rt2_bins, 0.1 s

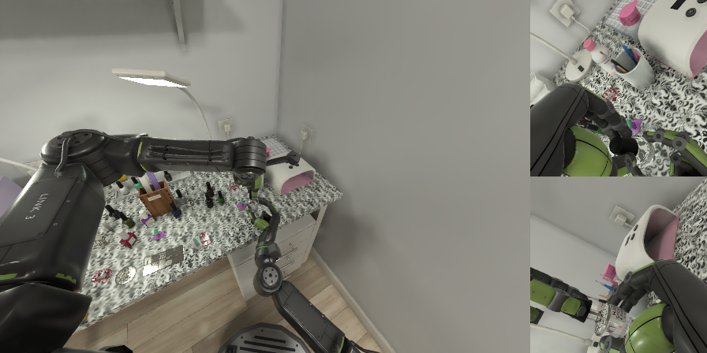R 468 88 868, 69 71 15, 73 -68 -10, 30, tips 14 22 124, 24 67 125, 6 67 125, -10 43 56, -22 42 51. L 474 94 920, -5 -1 -100, -94 -34 6, 15, tips 15 -28 124, 23 -57 125, 7 -59 125, -10 -43 56, -22 -42 51. Base. Head 7 42. Camera 105 11 1330, 73 9 -67, 12 -99 0

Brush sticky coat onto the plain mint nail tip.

0 128 128 128 128 128 128 215 128 128 128 128 128 128 128 128 128 128 128 128 128 128 128 128 129 133 128 128 128 254 128 128 128 128 128 128 128 128 128 128 128 128 128 128 128 128 128 128 128 128
